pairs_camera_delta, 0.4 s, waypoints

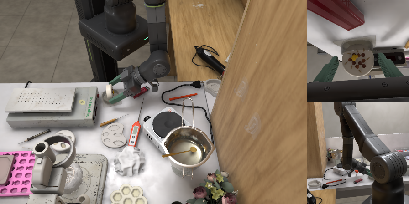R -160 -40 987, -82 43 39, 12 78 -62, 82. Camera 789, 1 -62 -78

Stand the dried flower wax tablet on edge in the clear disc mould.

position x=+18 y=-16 z=-17 rotation rx=+0.0 ry=+0.1 rz=+0.0
